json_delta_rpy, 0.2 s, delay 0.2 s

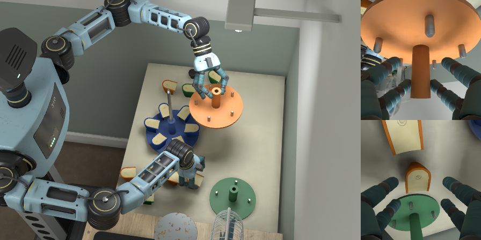R 548 38 81, 18 15 -97, 19 96 18, 60, tips 19 -38 131, 19 38 131, -19 38 131, -19 -39 131. L 588 241 305, 36 -61 -70, 86 50 1, 56, tips 18 36 131, 19 -36 131, -19 -20 130, -19 19 129. Base. Camera 671 -664 1537, -12 53 -84, 99 16 -4

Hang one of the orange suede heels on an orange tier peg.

{"left": {"position": {"x": -43.3, "y": 5.4, "z": 4.7}, "rotation": {"roll": -0.2, "pitch": -0.2, "yaw": -11.3}}}
